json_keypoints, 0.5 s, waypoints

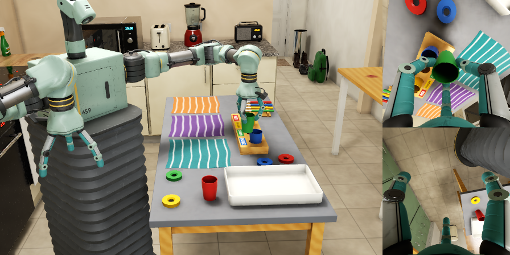R 342 -248 252, 0 0 -100, 0 100 0, 142, tips 0 -82 147, 71 41 147, -71 41 147. L 409 477 156, 0 0 -100, 23 -97 0, 43, tips 0 29 146, 26 -15 146, -26 -15 146. Base. Camera 1195 -689 739, -62 67 -41, 74 67 -3
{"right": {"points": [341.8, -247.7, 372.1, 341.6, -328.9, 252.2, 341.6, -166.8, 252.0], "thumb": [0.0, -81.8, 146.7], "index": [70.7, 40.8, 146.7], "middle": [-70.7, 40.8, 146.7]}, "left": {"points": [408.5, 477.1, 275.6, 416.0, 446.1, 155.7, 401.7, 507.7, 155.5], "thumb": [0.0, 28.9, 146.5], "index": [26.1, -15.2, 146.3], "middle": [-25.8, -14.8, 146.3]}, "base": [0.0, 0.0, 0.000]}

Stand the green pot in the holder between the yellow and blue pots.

{"right": {"points": [342.2, -247.9, 371.9, 341.9, -329.0, 252.0, 341.9, -166.9, 251.9]}, "left": {"points": [362.6, 580.8, 270.4, 367.4, 558.0, 150.3, 356.5, 605.1, 150.6], "thumb": [0.0, 15.8, 141.9], "index": [9.7, -5.6, 139.8], "middle": [-9.0, -5.8, 139.4]}}
